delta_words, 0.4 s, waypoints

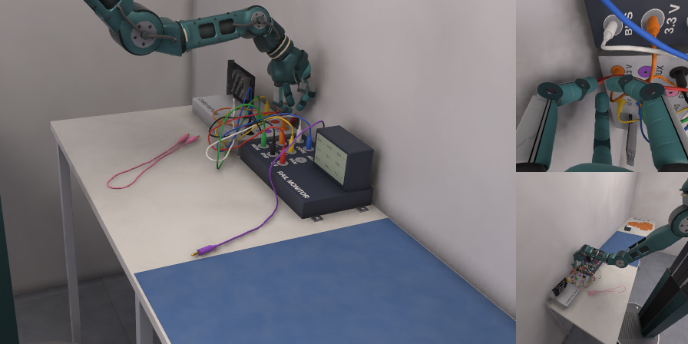R 119 567 1491, 18 93 33, -97 10 24, 13, tips 0 -15 152, 13 8 152, -13 7 153. Base. Camera 677, 3 45 89, 100 -6 0

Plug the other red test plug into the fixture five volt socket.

R left 1 down 27 away 3 close 1t500500500i500499500m500500499 B500500500
